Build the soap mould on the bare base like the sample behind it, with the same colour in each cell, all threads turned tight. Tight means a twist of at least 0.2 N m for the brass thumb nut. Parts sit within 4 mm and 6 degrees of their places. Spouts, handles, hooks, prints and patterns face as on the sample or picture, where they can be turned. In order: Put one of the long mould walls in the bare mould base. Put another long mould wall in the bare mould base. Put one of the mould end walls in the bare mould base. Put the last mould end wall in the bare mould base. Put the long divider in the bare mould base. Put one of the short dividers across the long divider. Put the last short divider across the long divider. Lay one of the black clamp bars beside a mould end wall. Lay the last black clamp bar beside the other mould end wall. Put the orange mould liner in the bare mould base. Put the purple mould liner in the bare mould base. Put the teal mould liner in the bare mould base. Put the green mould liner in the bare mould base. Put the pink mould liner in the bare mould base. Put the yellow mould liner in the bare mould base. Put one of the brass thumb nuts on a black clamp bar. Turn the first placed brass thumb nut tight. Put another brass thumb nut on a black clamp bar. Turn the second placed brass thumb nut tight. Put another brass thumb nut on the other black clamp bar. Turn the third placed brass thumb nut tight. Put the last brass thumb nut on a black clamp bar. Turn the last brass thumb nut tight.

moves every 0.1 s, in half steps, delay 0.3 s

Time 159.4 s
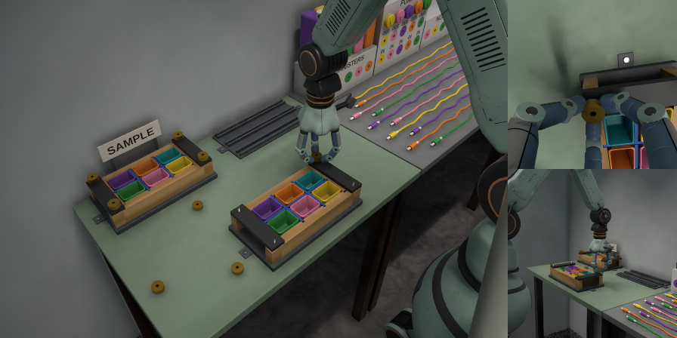C542 R531657440501600500494500400018t500484645i516508646m486510645e560524399

R500504500500612500500
R499502502500612500500
R499502502500612500500
R499502502502610501500
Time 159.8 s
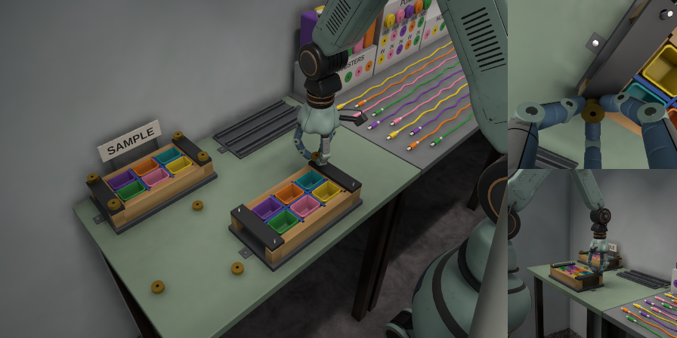C542 R531657440500600500422500438018t500484645i515509645m485509645e560524399

R499502502502612501500
R499502502500614500500
R499502502500610500500
R499502502500612500500
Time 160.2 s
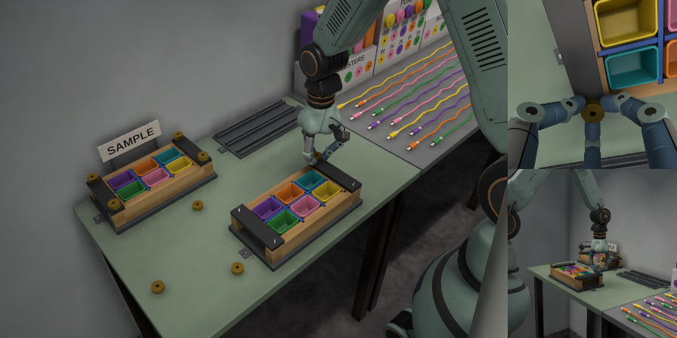C542 R531657440500600500401500516018t500483645i515509645m485509645e560524399

R499502502500612500500
R499502502500612500500
R499502502502612501500
R500502503502612501500
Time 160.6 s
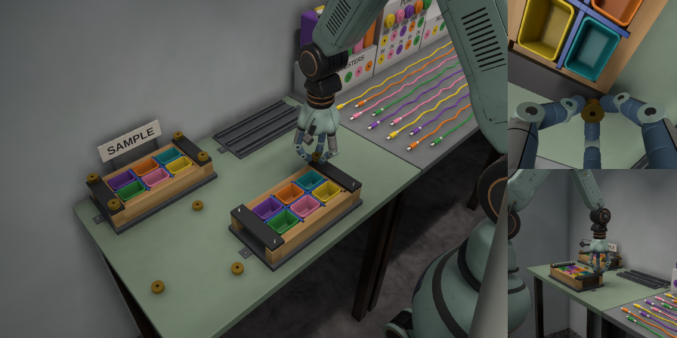C542 R531657440501600500446501584018t500483645i515509645m485508645e560524399

R500502503500610500500
R500502503500610500500
R500502503500610500500
R499502502500614500500i467480472m534481473
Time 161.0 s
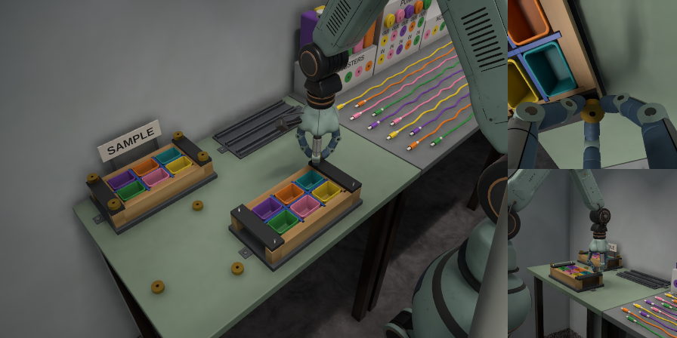C542 R531657440500600500527500596018t500483645i515509645m485508645e560524399

R499502502500614500500
R500502503500612500500
R500502503500612500500
R500502500501612498500
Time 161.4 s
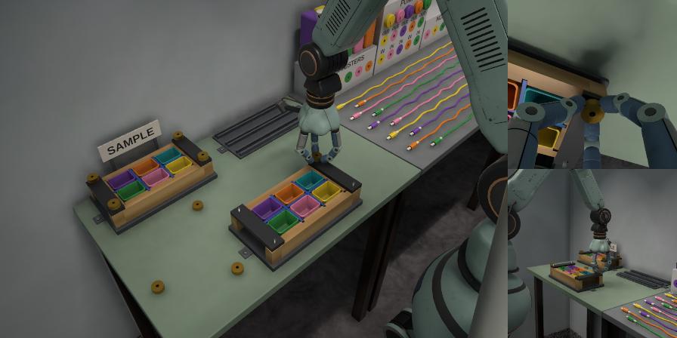C542 R531657440500600499589500545018t500483645i514509645m485508645e560524399

R500502500501608498500t500522488i473484481m527485481
R499502502500582500500t500508497i490494495m510494495
R500502503500556500500t500499500i500501500m499500500
R502502501500532500500t500497500i502501500m497501500
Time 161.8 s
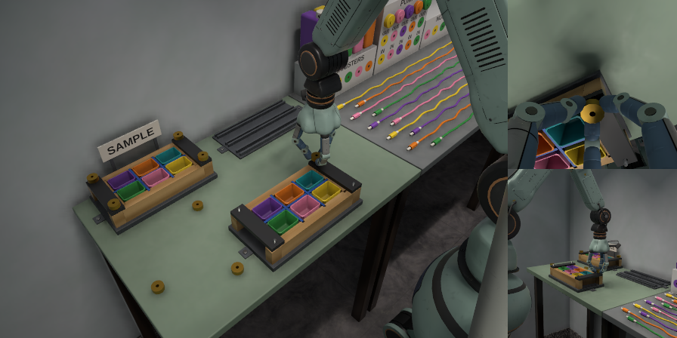C542 R531657440500600499593499464018t500483645i515509645m485509645e560524399

Rt500495500i504502500m496501500
R500502500t500493500i506503500m495502500
Rm495503501
R500500500500498500500t500493501i506503501m494504501
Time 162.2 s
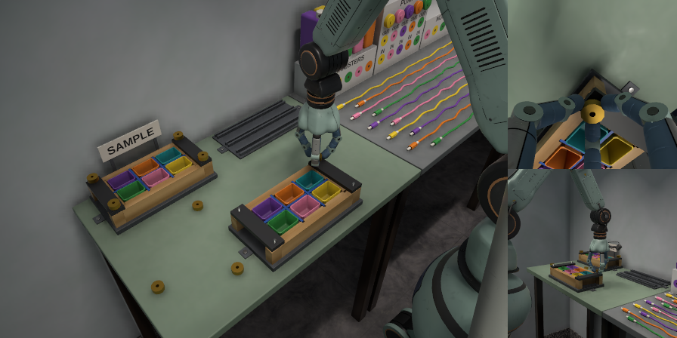C542 R531658440500600499574499433024t500480646i517510646m482510646e560524399

R500498500500484500500
R498496499501466498500
R498496499501438498500i502501500
R500498500500412500500
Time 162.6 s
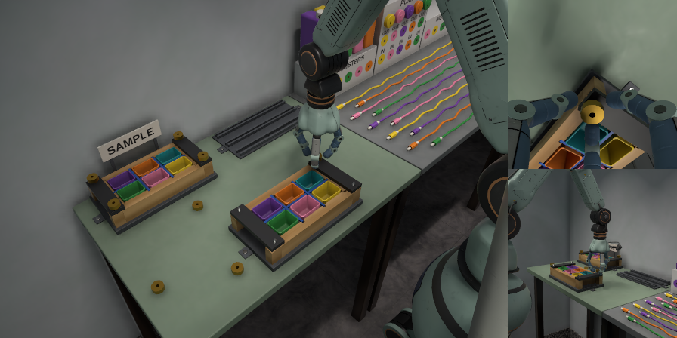C542 R531658440500600499576499435038t500472646i523513646m476514646e560525399

R500500500499398502500
R500500500500392500500
R500500500500390500500
R500500500500392500500
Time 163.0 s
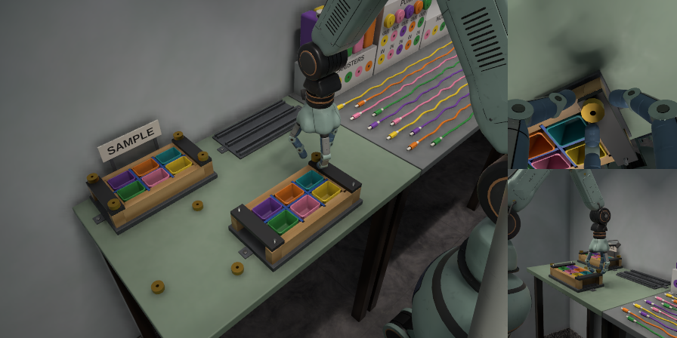C542 R531657440501600500598499482043t500471647i525515646m474515647e560524399

R502500501500392500500
R500500500500392500500
R500500500500392500500
R500500500500390500500
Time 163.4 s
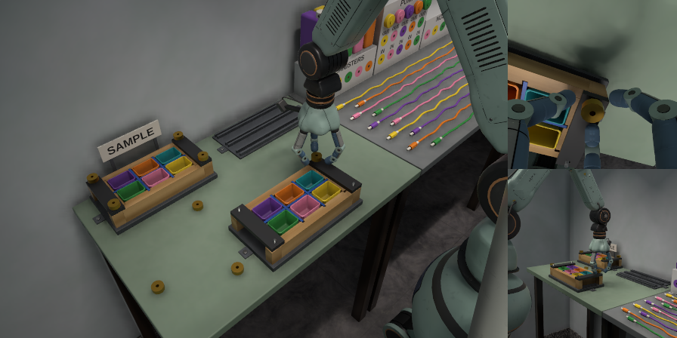C542 R531657440500600500580500560043t500471647i526515646m474515647e560524399

R500500500498392499500
R500500500498392499500
R500500500500392500500
R500500500500392500500
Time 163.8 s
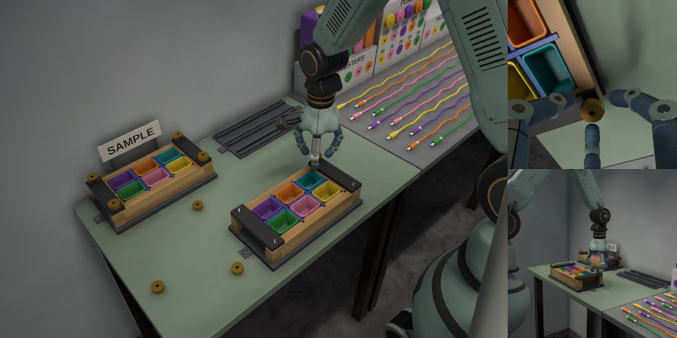C542 R531657440500600500509500600043t500471647i526515646m474515647e560524399

R500500500500392500500
R500500500500392500500
R500500500500390500500
R500500500500392500500
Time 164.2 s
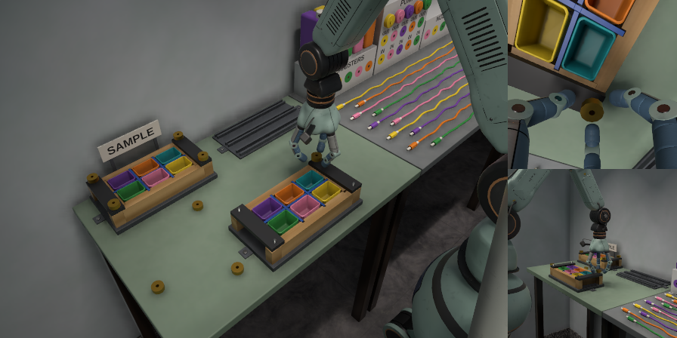C542 R531657440500600500434500575043t500471647i526515646m474515647e560524399

R500500500500390500500
R500500500500392500500
R500500500501392498500
R500500500501390498500t500505500i496498500m505497500
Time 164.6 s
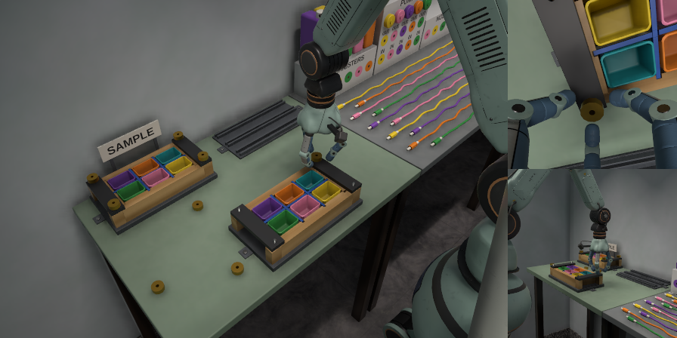C542 R531657440500600500400500501043t500471647i526515646m474515647e560524399

R500500500500394500500
R500500500500392500500t500505500i496498500
R500500500500392500500t500505500i496498500m505497500
R500500500500394500500t500505500i496498500m505497500
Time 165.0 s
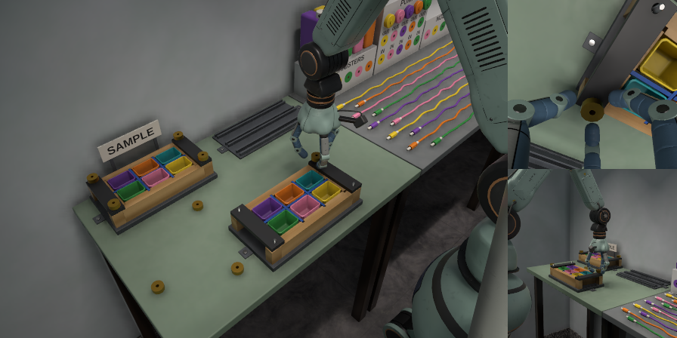C542 R531657440500600500431500427038t500473647i524514647m476513647e560524399

R500500500500404500500t500505500i496498500m505497500
R500500500501420498500t500505500i496497500m505497500
R500500500501454498500t500505500i496497500m501500500
Rt500500499i496497500
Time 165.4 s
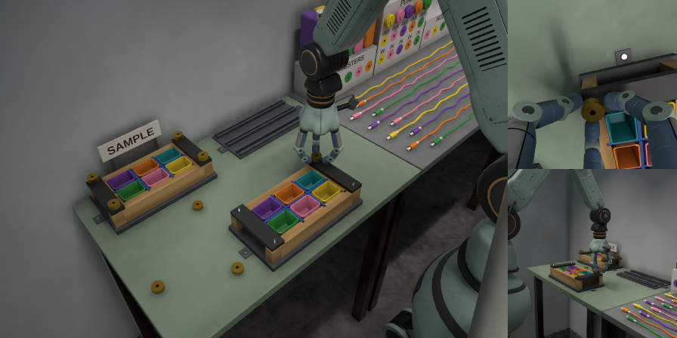C542 R531657440500600500504500400026t500479647i519511647m482510647e560524399

R500500500500506500500t500512494i486492492m516492491
R500500500500518500500t500521488i476486483m528485482
R500500500500538500500t500523487i474485481m529484480
R500500500500558500500t500522488
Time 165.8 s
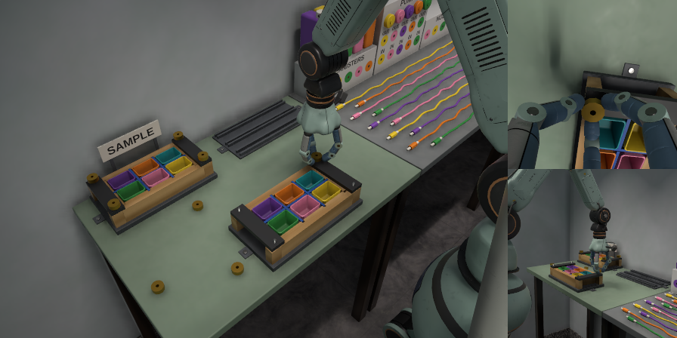C542 R531657440501600500532500405022t500481647i517510647m483509647e560524399

R500500500500582500500m527483481
R500498500500600500500
R500498500500606500500t500523487i473485481m528482479
R500500500500606500500t500526485i469483477m531481476
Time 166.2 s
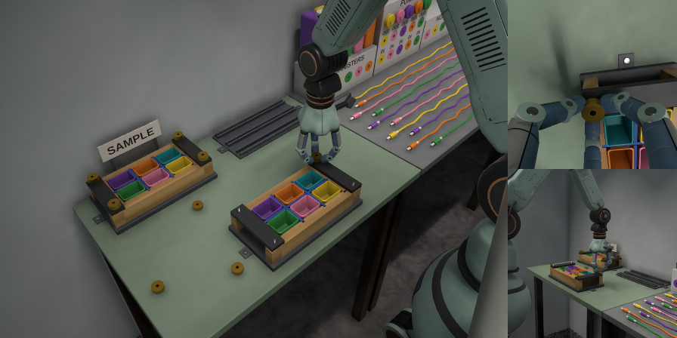C542 R531657440501600500497500400019t500483646i516509646m485509646e560524399

R500498500502608501500t500528482i467482473m534479472
R500498500502610501500t500530481i465481471m535479470
R498498499500608500500
R498498499499608502500
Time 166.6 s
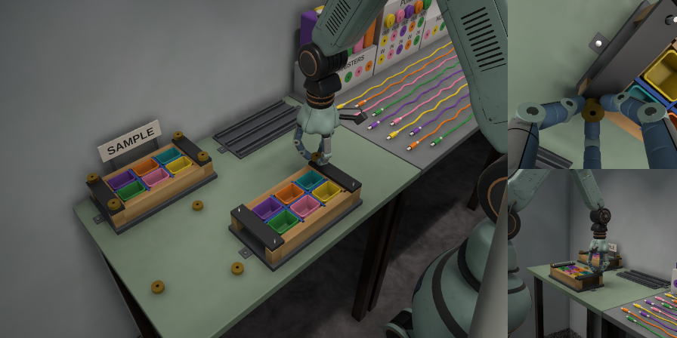C542 R531657440501600500426500433018t500483646i516509646m485508646e560524399

R499498502499606502500
R499498502500608500500
R497498500500608500500
R497498500502610501500
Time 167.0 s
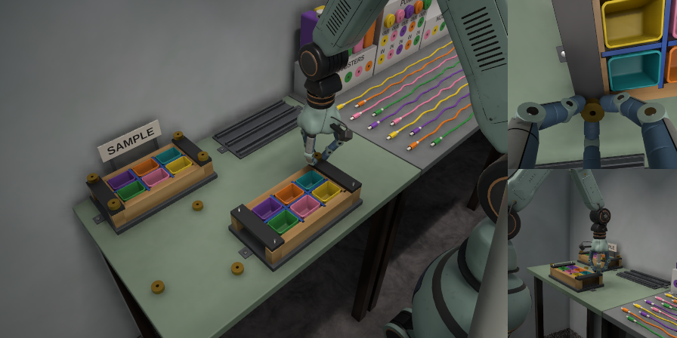C542 R531657440500600500400500508018t500483646i515509646m485508646e560524399

R499498502502608501500
R499498502500606500500
R499498502500610500500
R499498502502610501500
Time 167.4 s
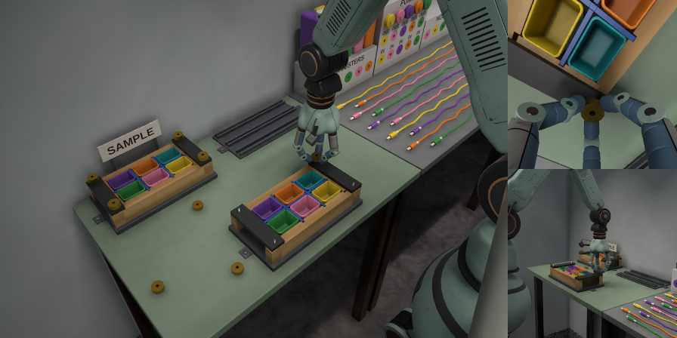C542 R531657440500600500438500579018t500483646i515509646m485508646e560524399

R499498502502606501500
R499498502500608500500
R499498502500608500500
R499498502502608501500
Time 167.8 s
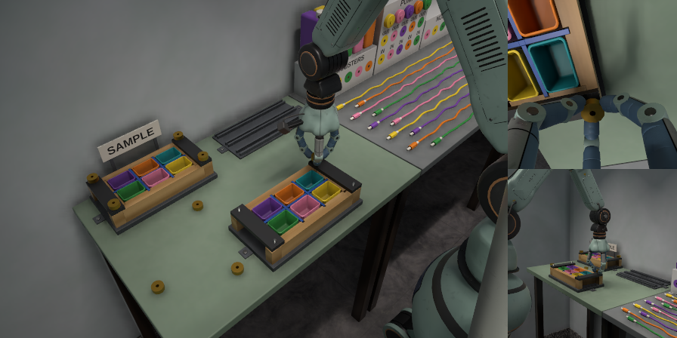C542 R531657440501600500516500599018t500483646i515509646m485508646e560524399

R499498502502608501500
R499498502500608500500
R499498502500608500500
R500498500502608501500
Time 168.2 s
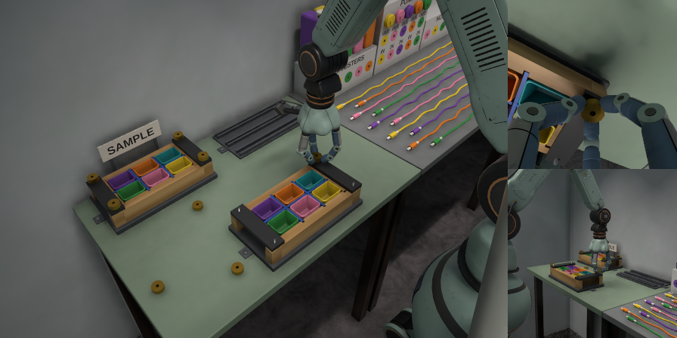C542 R531657440500600500583500555018t500483646i515509646m484508646e560524399

R500498500502606501500
R500498500500602500500t500523487i473483480m528483479
R500498500500584500500t500508496i490494495m511493495
R500498500500556500500t500499500i500501500m499500500
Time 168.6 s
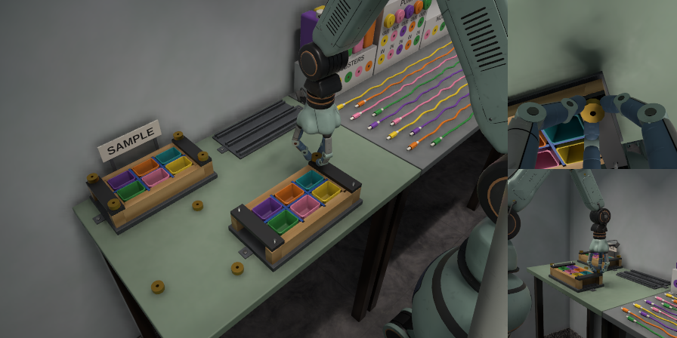C542 R531657440500600500597500477018t500484646i515510646m485508646e560524399

R500498500500528500500t500497500i502502500m498501500
R500498500500510500500t500496500i503503500m496502500
Rt500493500i506504500m494504500
R500500500i506503500
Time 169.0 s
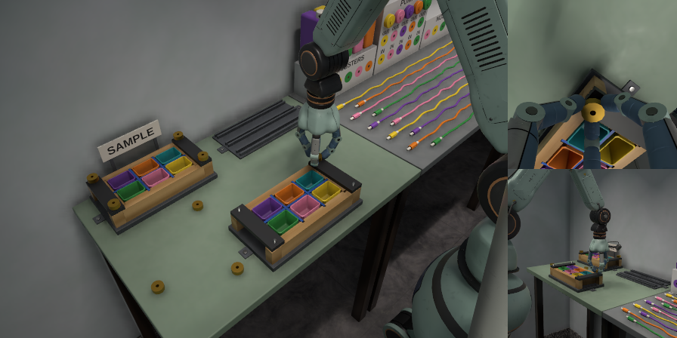C542 R531657440500600500572500431022t500482646i517510646m483509647e560524399

Ri503501500
R500500500498492499500t500495500i504501500m496502499
R500500500500478497500
R501500498501454498500m498501500
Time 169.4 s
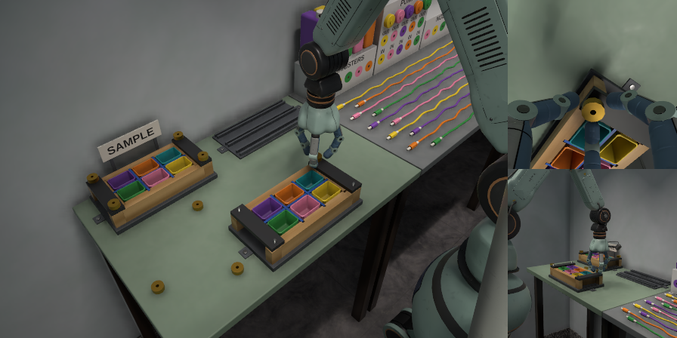C542 R531657440500600500570500429035t500475646i522514646m478513647e560524399

R501500498500426500500
R500500500499406502500
R500500500500396500500
R500500500500392500500
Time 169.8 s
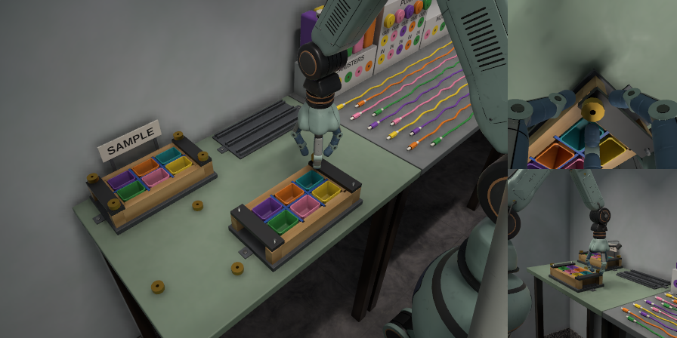C542 R531657440501600500587499450042t500471646i525515646m475514646e560524399

R500500500498390499500
R502500501498388499500
R500500500500390500500
R500500500499392502500
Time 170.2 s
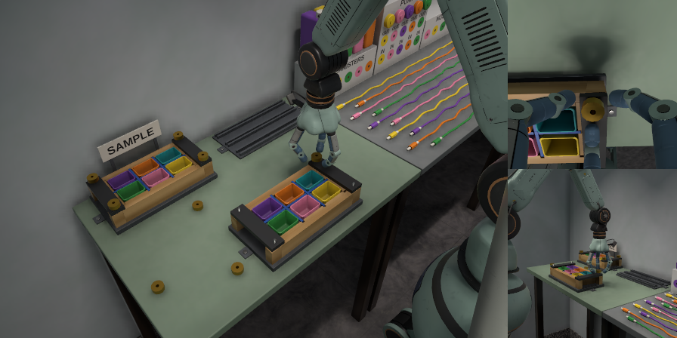C542 R531657440501600500596499527043t500470646i525515646m474514647e560524399

R500500500500390500500
R500500500500390500500
R500500500498390499500
R500500500498390499500
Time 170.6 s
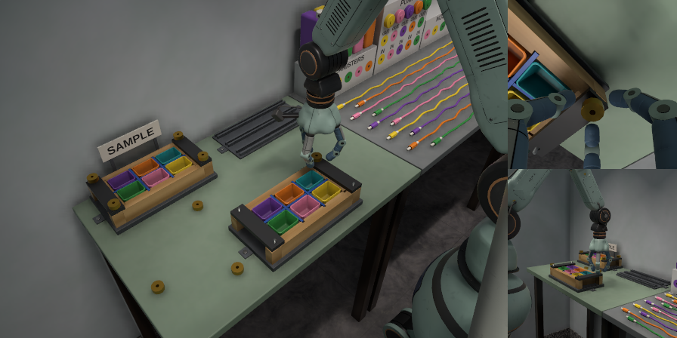C542 R531657440501600500545500589043t500470646i525515646m474514647e560524399

R500500500500392500500
R500500500499390502500
R500500500498390499500
R500500500500390500500
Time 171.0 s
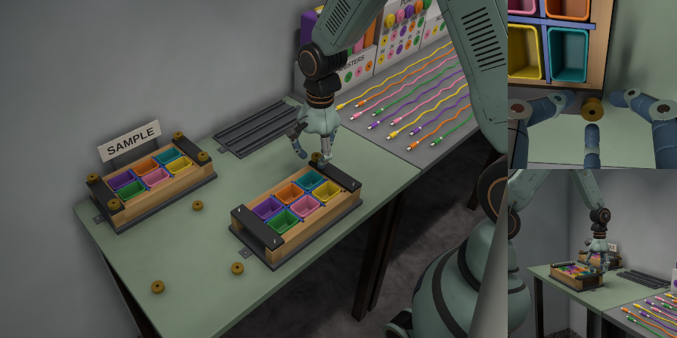C542 R531657440501600500463500593043t500470646i525515646m474514647e560524399

R500500500500390500500
R500500500500390500500
R500500500498390499500
R500500500498390499500
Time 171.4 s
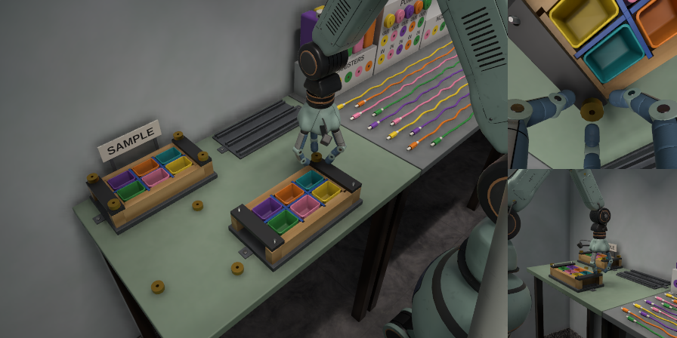C542 R531657440500600500406500535043t500470646i525515646m474514647e560524399

R500500500500392500500
R500500500500392500500t500504500i496498500m505498500
R500500500500392500500
R500500500500392500500t500504500i496498500m505498500
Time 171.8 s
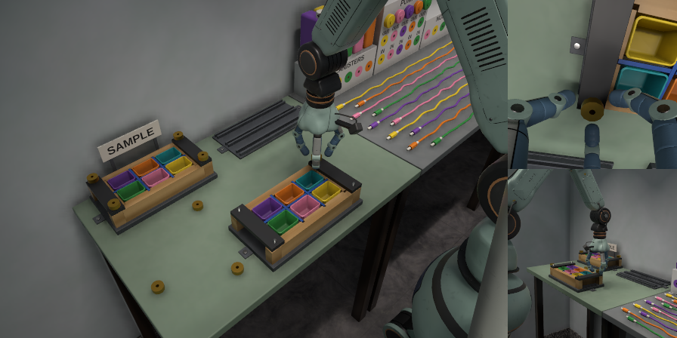C542 R531657440501600500411501454043t500470646i525515646m474514647e560524399

R500500500500390500500t500504500i496498500m505497500
R500500500500396500500t500504500i496498500m504497500
R500500500498408499500t500504500i496498500m505497500
R500500500498434499500t500504500i496498500m505497500
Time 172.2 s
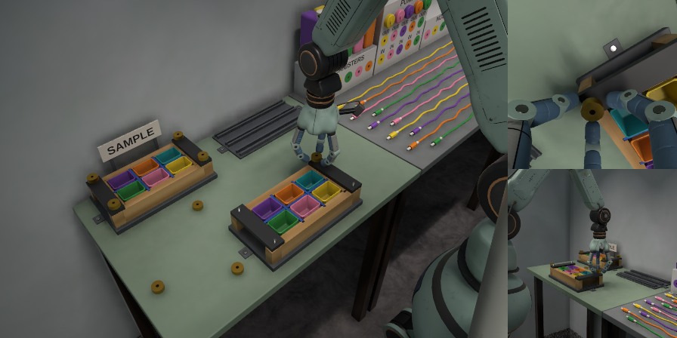C542 R531657440501600500474500403033t500475646i522513646m479512647e560524399

R500500500500468500500t500504500i496497500m505497500
R500500500500496500500t500504500i496497500m500500499
R500500500500510500500t500501500i499499500m503499499
R500502500500526500500t500510495i486492492m517491491
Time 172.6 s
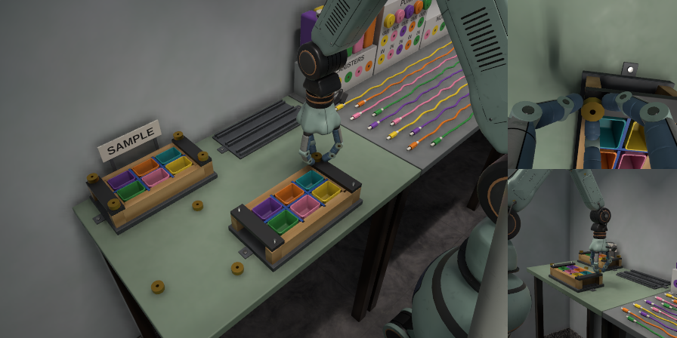C542 R531657440501600500533499406023t500480646i517511647m483509647e560524399

R500502500500546500500t500520489i475485483m528484482
R500500500500568500500t500521488i472485481m529483480
R502500501502590501500m527484480
R502500501502602501500t500522488i471485480m528483479
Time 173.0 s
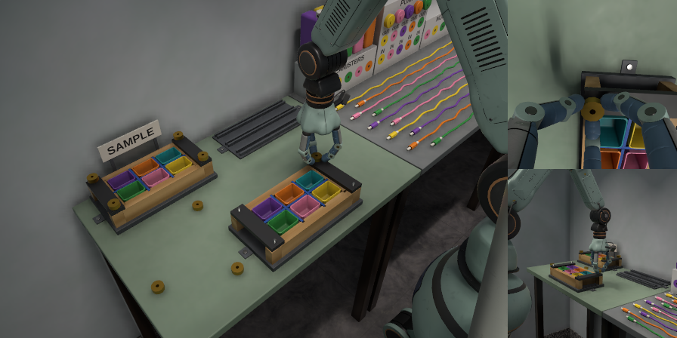C542 R531657440501600500520499402020t500482646i516509646m485509647e560524399

R500498500500606500500t500524486i468483476m532481475
R500498500500608500500t500527483i466481472m534479471
R501498498500610500500t500528482i464481470m536479469
R501498498500610500500
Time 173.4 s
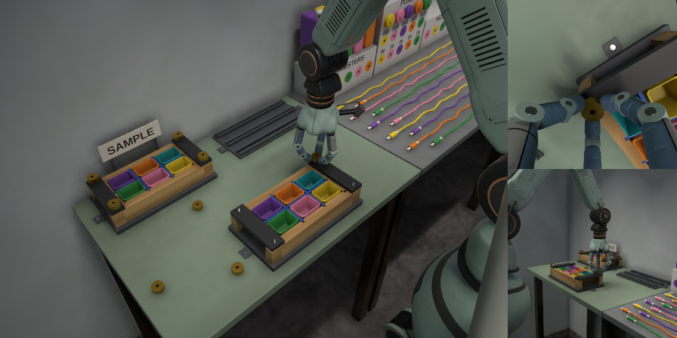C542 R531657440500600500453500412018t500483646i516509646m486508646e560524399

R500498500500608500500i465481471
R500498500501610498500
R500498500501608498500
R500498500500608500500
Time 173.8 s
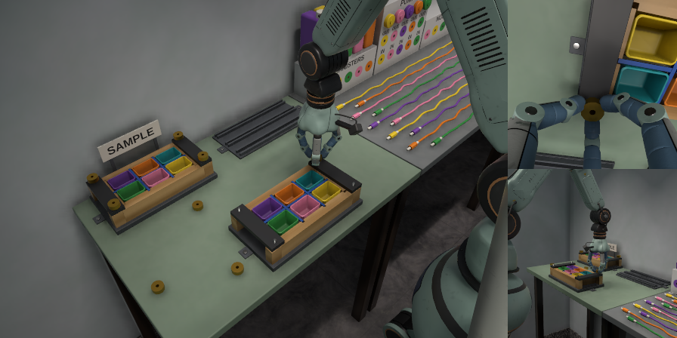C542 R531657440500600500403500474018t500483645i515509646m486508646e560524399

R500498500500610500500
R498498499500608500500
R498498499502608501500
R500498500502610501500
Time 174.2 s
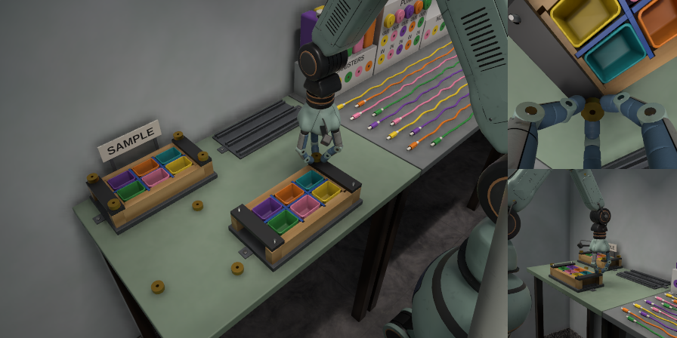C542 R531657440501600500416501554018t500483645i515509646m486508646e560524399

R500498500500610500500
R500498500500606500500
R500498500500606500500
R498498499500610500500
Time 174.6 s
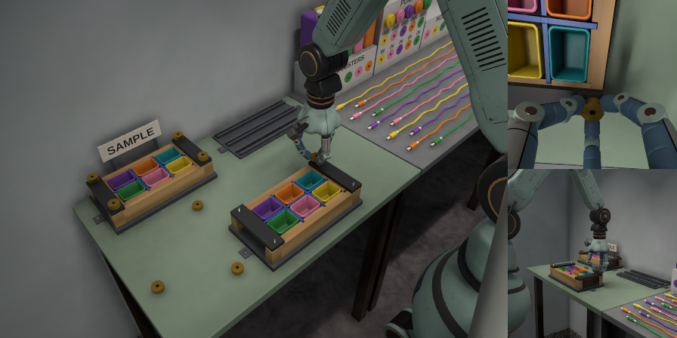C542 R531657440501600500482500598018t500483645i515509646m486508646e560524399

R499498502502610501500
R499498502502610501500
R500498500500608500500
R499498502500610500500
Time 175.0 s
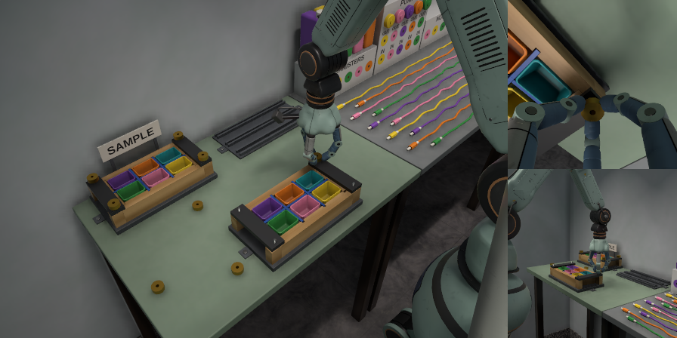C542 R531657440501600499560500580018t500483645i515509646m485508646e560524399

R499498502500610500500
R500498500503610500500
R500498500503606500500
R500498500500594500500t500516492i478488487m522487486
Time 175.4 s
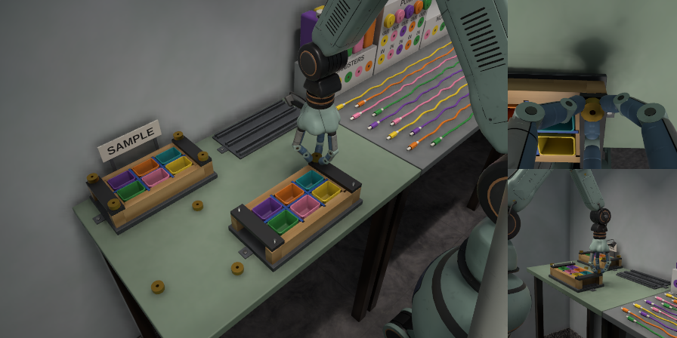C542 R531657440501600499599499511018t500483645i515509646m485508646e560524399

R500498500500572500500t500502499i497499499m502498499
R500498500500546500500t500498500i501501500m498501500
R500498500t500496500i503502500m497502500
R500498500500504500500t500493500i505503500m493504500
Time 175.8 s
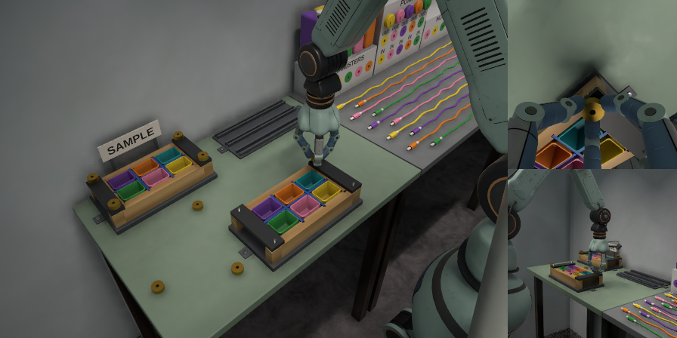C542 R531657440501600499580499441019t500483645i515509646m485508647e560524399

R500500500t500493500i506503499m493504499
Rt500496501i504502500m495503500
Rm498501500
R500500500500498500500t500497500i504502500m497502500
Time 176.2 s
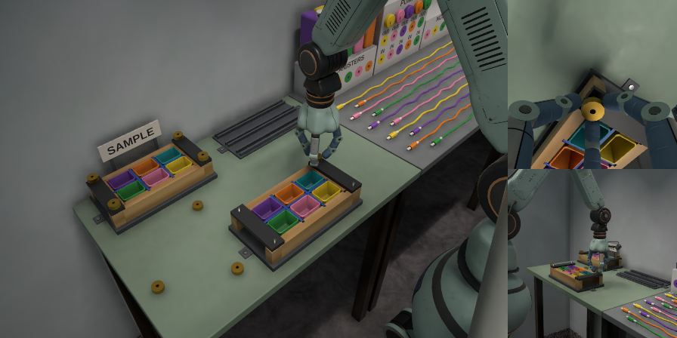C542 R531657440501600500571499430030t500476646i520512646m480512647e560524399

R500500500500486500500t500497500i503502500
R502500501500468500500t500497500m498501500
R502500501500440500500
R500500500500414500500
